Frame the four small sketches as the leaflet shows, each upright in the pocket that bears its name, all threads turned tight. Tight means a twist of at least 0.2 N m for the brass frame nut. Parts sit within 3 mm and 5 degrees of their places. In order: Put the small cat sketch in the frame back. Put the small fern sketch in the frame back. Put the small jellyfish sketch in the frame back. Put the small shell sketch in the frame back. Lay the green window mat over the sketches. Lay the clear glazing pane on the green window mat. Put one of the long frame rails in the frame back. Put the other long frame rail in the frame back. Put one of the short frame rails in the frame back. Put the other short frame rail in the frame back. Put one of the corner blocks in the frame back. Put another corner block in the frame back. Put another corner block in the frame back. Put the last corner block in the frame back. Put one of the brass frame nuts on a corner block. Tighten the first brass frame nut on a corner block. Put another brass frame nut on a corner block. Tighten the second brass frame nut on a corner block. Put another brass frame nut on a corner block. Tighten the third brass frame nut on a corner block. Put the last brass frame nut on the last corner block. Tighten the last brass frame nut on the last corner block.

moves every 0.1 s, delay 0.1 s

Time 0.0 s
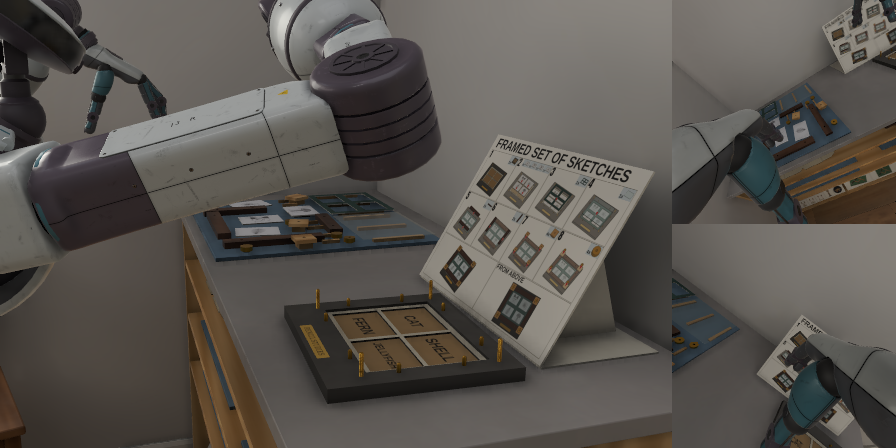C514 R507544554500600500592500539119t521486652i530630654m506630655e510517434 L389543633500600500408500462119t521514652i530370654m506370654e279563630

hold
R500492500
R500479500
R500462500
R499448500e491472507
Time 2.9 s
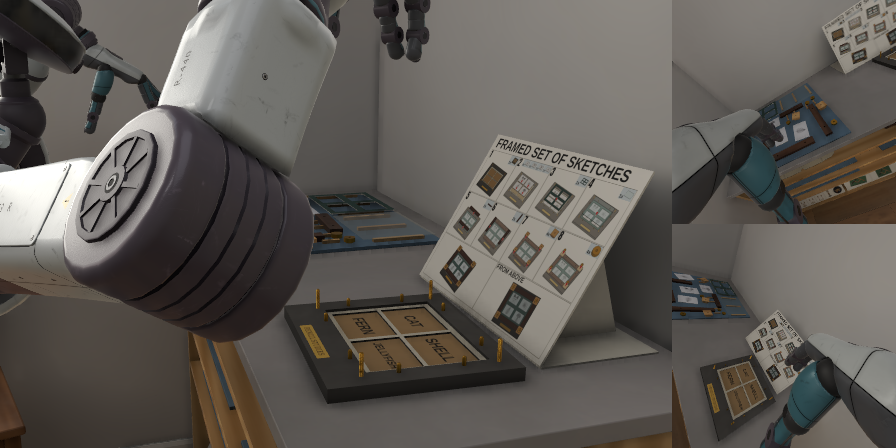C514 R507503449501600501561499579119t521486652i530630654m506630655e474531351 L389543632501600500408501462119t521514652i530370654m506370654e279563630

R500512439499492501500
R500512438500492501500
R500511437500492501500
R500510437499492501500
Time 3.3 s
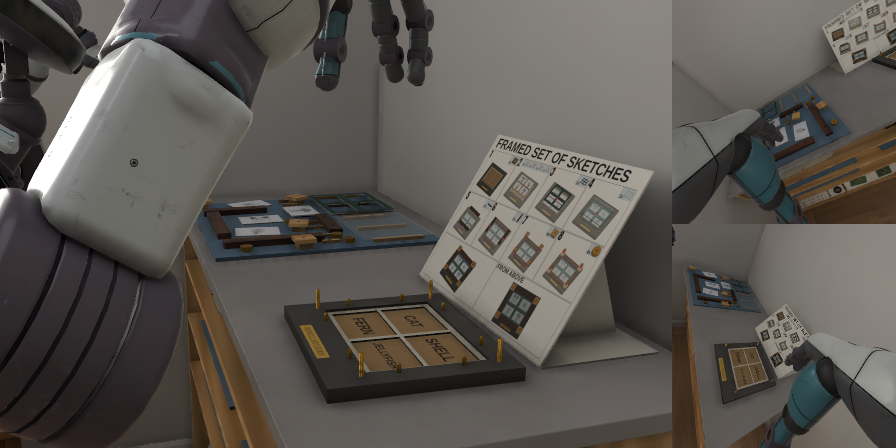C514 R507508422500600501551499586119t521486652i530630654m506630655e456539337 L389542633501600500408501462119t521514652i530370654m506370654e279563630

R500510438499491500500
R500509440499491500500
R499508449499493501500
R500506461499495501500
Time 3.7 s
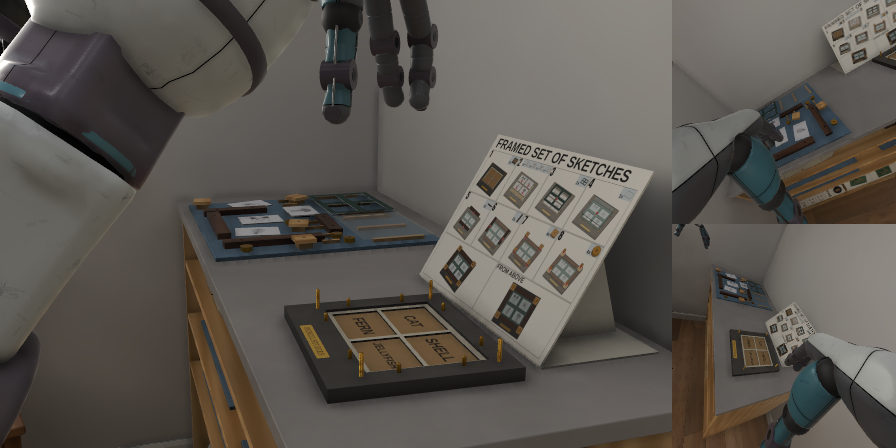C514 R507512397500600501540499592119t521486652i530630654m506630655e441543329 L389542632501600500408501462119t521514652i530370654m506370654e279563630

R501504478
R501501492499499500500
R500500500
hold
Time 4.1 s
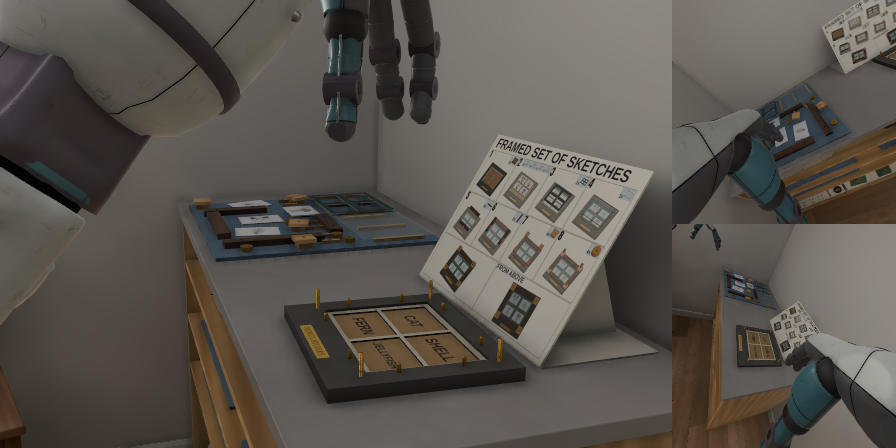C514 R507513391500600501537499593119t521486652i530630654m506630655e439543328 L389543633501600500408501462119t521514652i530370654m506370654e279563630

hold
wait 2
L501500501
L502500501
L502500501499501499500
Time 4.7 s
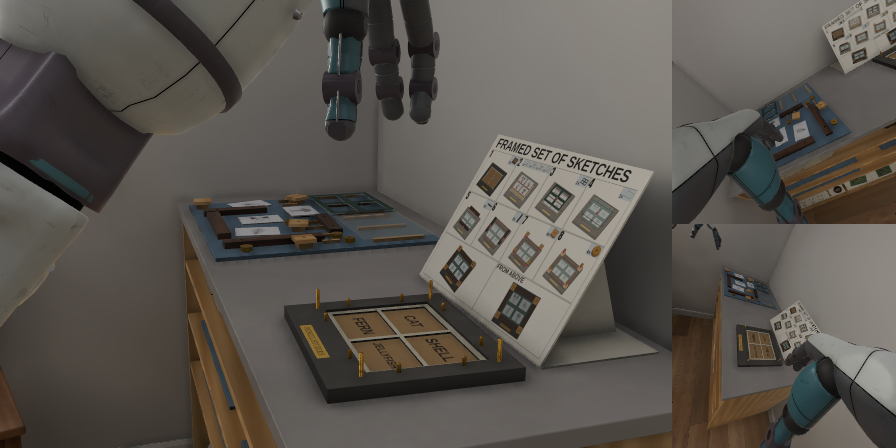C514 R507513391500600500537500593119t521486652i530630654m506630655e439543328 L389542633500600500408500462119t521514652i530370654m506370654e279563630

L503500501
L503500502e505502503
Re502502501 L504500503500500499500e505504502
L505500503499501498500e504504502
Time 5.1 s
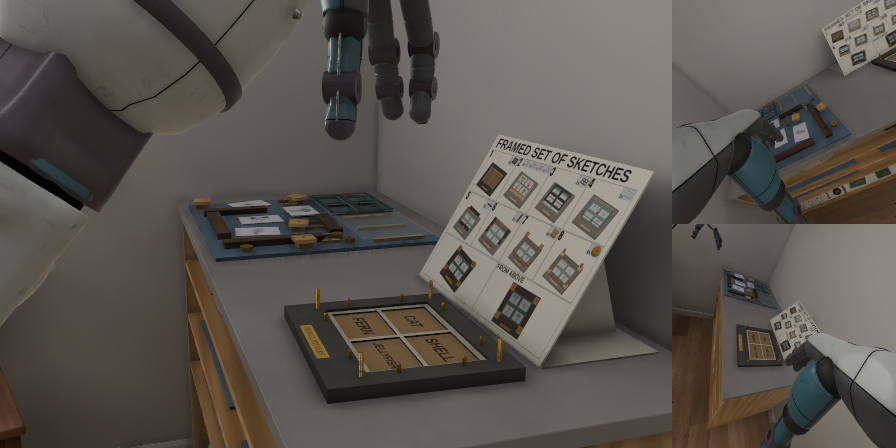C514 R507513391500600500537500593119t521486652i530630654m506630655e439543329 L390542633502600499407501463119t521514652i530370654m506370654e280564631

L505500503e505503503
L506499503499501499500e505502504
L507499503499501498500e506504504
L507500504499501498500e507505504
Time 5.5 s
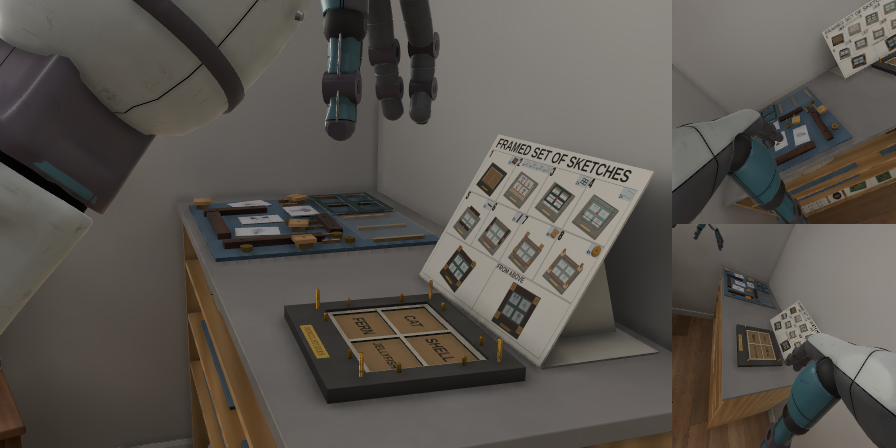C514 R507513391500600500537500593119t521486652i530630654m506630655e440544329 L393542635504600498407503464119t521514652i530370654m506370654e282565633

L507500505499501498500e506502503
L508499505499501498500e507502504
L509499504499502498500e508504505
L510499505499502498500e508503505
